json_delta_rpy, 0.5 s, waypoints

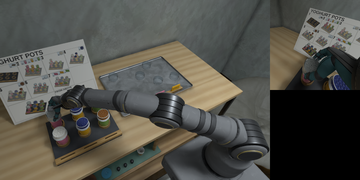R 541 508 110, -3 49 -87, 100 6 0, 51, tips 13 6 104, 18 69 105, 3 70 105. Base. Camera 6 435 738, 58 -36 -73, -48 -88 5

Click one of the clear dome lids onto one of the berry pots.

{"arm": {"position": {"x": 0.0, "y": -0.1, "z": -10.5}, "grip": 0.45, "thumb": {"thumb_x": 2.3, "thumb_y": 31.6, "thumb_z": -6.1}, "index": {"index_x": -1.3, "index_y": -19.1, "index_z": -3.2}, "middle": {"middle_x": 0.1, "middle_y": -12.5, "middle_z": -2.2}}, "base": {"forward": 0.1, "left": -0.1, "turn_left": 0.0}}
